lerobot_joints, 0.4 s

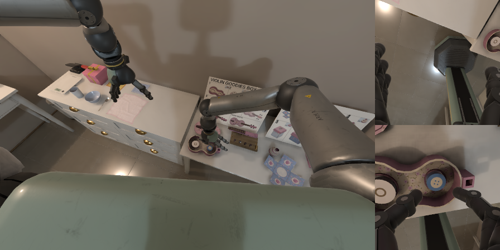R joints 79 16 -117 94 -72 -12 -85, 426 -118 78, -5 -19 -98, -24 -95 20, 40, tips 0 -29 144, 23 98 133, 0 28 146, -23 97 134. L joints 130 44 -126 113 -74 23 -117, 494 264 394, 0 0 -100, 0 -100 0, 126, tips 0 76 145, 23 -74 147, 0 -74 147, -23 -74 147. Torso joints 867. Base. Camera 123 5 797, 51 3 -86, 6 -100 0
{"right_j1.pos": 79.1, "right_j2.pos": 15.5, "right_j3.pos": -117.1, "right_j4.pos": 94.3, "right_j5.pos": -72.2, "right_j6.pos": -11.9, "right_j7.pos": -85.3, "right_grip.pos": 31, "right_thumb_x.pos": 0.0, "right_thumb_y.pos": -29.3, "right_thumb_z.pos": 144.3, "right_index_x.pos": 23.0, "right_index_y.pos": 98.1, "right_index_z.pos": 133.2, "right_middle_x.pos": 0.0, "right_middle_y.pos": 28.0, "right_middle_z.pos": 146.3, "right_ring_x.pos": -23.0, "right_ring_y.pos": 97.3, "right_ring_z.pos": 133.9, "left_j1.pos": 130.2, "left_j2.pos": 44.4, "left_j3.pos": -126.1, "left_j4.pos": 112.6, "left_j5.pos": -73.8, "left_j6.pos": 23.1, "left_j7.pos": -117.4, "left_grip.pos": 100, "left_thumb_x.pos": 0.0, "left_thumb_y.pos": 75.7, "left_thumb_z.pos": 144.9, "left_index_x.pos": 23.0, "left_index_y.pos": -74.0, "left_index_z.pos": 146.6, "left_middle_x.pos": 0.0, "left_middle_y.pos": -74.0, "left_middle_z.pos": 146.6, "left_ring_x.pos": -23.0, "left_ring_y.pos": -74.0, "left_ring_z.pos": 146.6, "t1.pos": 866.9, "forward.pos": 0.0, "left.pos": 0.0, "turn_left.pos": 0.0}

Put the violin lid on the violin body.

{"right_j1.pos": 79.4, "right_j2.pos": 10.7, "right_j3.pos": -114.9, "right_j4.pos": 76.4, "right_j5.pos": -67.2, "right_j6.pos": -4.5, "right_j7.pos": -98.4, "right_grip.pos": 32, "right_thumb_x.pos": 0.0, "right_thumb_y.pos": -30.2, "right_thumb_z.pos": 144.4, "right_index_x.pos": 23.0, "right_index_y.pos": 102.1, "right_index_z.pos": 129.2, "right_middle_x.pos": 0.0, "right_middle_y.pos": 28.1, "right_middle_z.pos": 146.2, "right_ring_x.pos": -23.0, "right_ring_y.pos": 102.1, "right_ring_z.pos": 129.2, "left_j1.pos": 130.2, "left_j2.pos": 44.4, "left_j3.pos": -126.1, "left_j4.pos": 112.6, "left_j5.pos": -73.8, "left_j6.pos": 23.1, "left_j7.pos": -117.4, "left_grip.pos": 100, "left_thumb_x.pos": 0.0, "left_thumb_y.pos": 75.7, "left_thumb_z.pos": 144.9, "left_index_x.pos": 23.0, "left_index_y.pos": -74.0, "left_index_z.pos": 146.6, "left_middle_x.pos": 0.0, "left_middle_y.pos": -74.0, "left_middle_z.pos": 146.6, "left_ring_x.pos": -23.0, "left_ring_y.pos": -74.0, "left_ring_z.pos": 146.6, "t1.pos": 866.9, "forward.pos": 0.0, "left.pos": 0.0, "turn_left.pos": 0.0}
